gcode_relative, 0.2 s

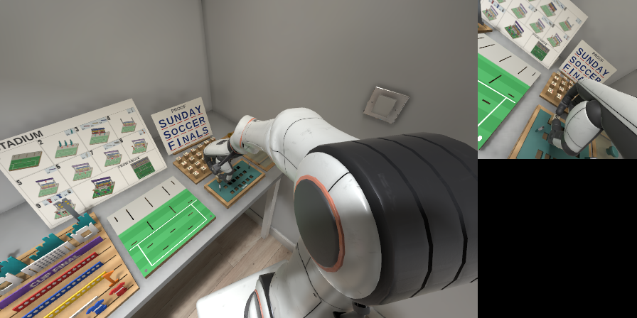R 517 -3 47, -1 0 -100, 93 36 -1, 2, tips 25 50 155, 25 83 157, 9 64 90, -15 60 80, -31 59 72. Camera 16 125 637, 66 -27 -70, -38 -92 0

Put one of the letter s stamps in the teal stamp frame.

G91 G1 X0.6 Y0.2 Z-4.6 A0.0 B0.0 C0.0 S0.0
